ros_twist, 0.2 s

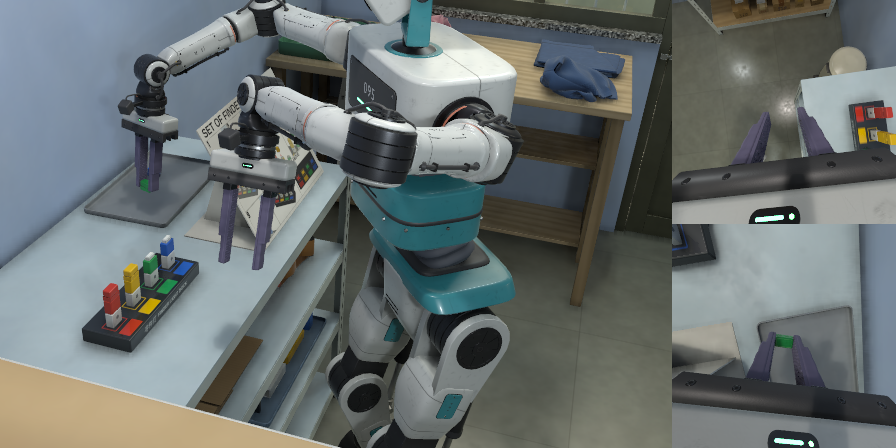R 484 -440 92, 12 8 -99, 56 -83 0, 28. L 427 167 251, 21 27 -94, 79 -62 0, 46. Base. Camera 708 1246 962, -33 -80 -50, -93 35 4

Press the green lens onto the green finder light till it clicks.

right_twist: {linear: {x: 0.121, y: 0.086, z: 0.119}, angular: {x: 0.02, y: 0.00, z: -0.69}}
right_gripper: {position: 0.017}
left_twist: {linear: {x: 0.000, y: 0.000, z: 0.000}, angular: {x: 0.00, y: 0.00, z: 0.00}}
left_gripper: {position: 0.046}
cmd_vel: {linear: {x: 0.000, y: 0.000}, angular: {z: 0.00}}
